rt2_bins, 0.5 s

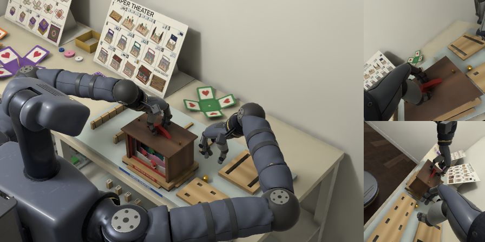R 528 -159 992, 0 0 -100, 12 99 0, 28, tips 15 25 125, 24 68 125, 6 68 125, -10 40 67, -22 39 59. L 558 63 978, 4 -2 -100, -99 13 -4, 28, tips 15 -25 125, 24 -68 126, 6 -68 126, -10 -41 61, -21 -40 55. Base. Camera -488 -757 2066, 64 45 -62, 57 -82 -1

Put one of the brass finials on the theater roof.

0 139 140 110 131 127 118 181 128 128 128 128 128 128 128 128 128 128 128 128 128 128 128 128 129 147 128 128 126 181 128 127 128 128 128 128 128 128 128 128 128 130 128 129 131 128 128 128
